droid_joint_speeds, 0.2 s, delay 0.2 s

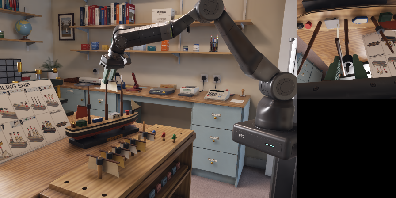R joints 32 53 49 -20 59 -131, 617 -497 279, 12 -43 -90, 96 29 -2, 26. Torso joints 488. Base. Camera 1081 568 403, -54 -82 -18, -84 54 3

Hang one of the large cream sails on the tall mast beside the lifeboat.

[0.01, 0.18, 0.16, -0.10, -0.31, 0.15, 0.84, 0.000, 0.000, 0.000, 0.00]
